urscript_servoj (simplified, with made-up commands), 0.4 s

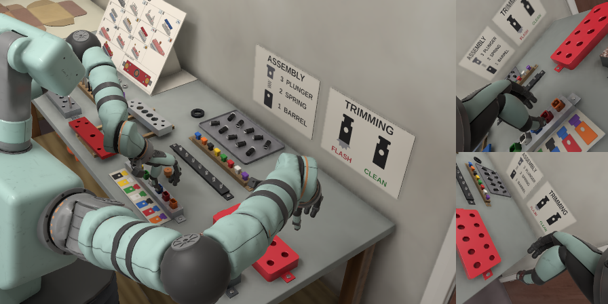R joints 68 125 -56 119 122 -51 23, 452 -426 193, 0 0 -100, 99 17 0, 37, tips 13 14 105, 18 65 105, 3 64 106. L joints 113 33 -92 126 84 -98 143, 411 -40 73, 2 0 -100, -98 21 -2, 30, tips 12 -18 105, 17 -62 106, 3 -58 104. Torso joints 160. Base. Camera -229 -843 934, 59 55 -60, 69 -72 3
right: servoj([1.1819, 2.1764, -0.9745, 2.0777, 2.1339, -0.8854, 0.3941])
right: rq_move(136)
right: set_thumb([0.013, 0.014, 0.105])
right: set_index([0.018, 0.065, 0.105])
right: set_middle([0.003, 0.064, 0.106])
left: servoj([1.9797, 0.5805, -1.5998, 2.1977, 1.4747, -1.7149, 2.4879])
left: rq_move(162)
left: set_thumb([0.012, -0.018, 0.105])
left: set_index([0.017, -0.062, 0.106])
left: set_middle([0.003, -0.058, 0.104])
set_torso([0.160])
set_base([0.000, 0.000, 0.0000])

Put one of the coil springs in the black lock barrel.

right: set_index([0.018, 0.065, 0.106])
left: rq_move(64)
left: set_thumb([0.013, 0.011, 0.103])
left: set_index([0.013, -0.088, 0.104])
left: set_middle([0.005, -0.037, 0.065])
set_base([0.000, 0.000, 0.0002])
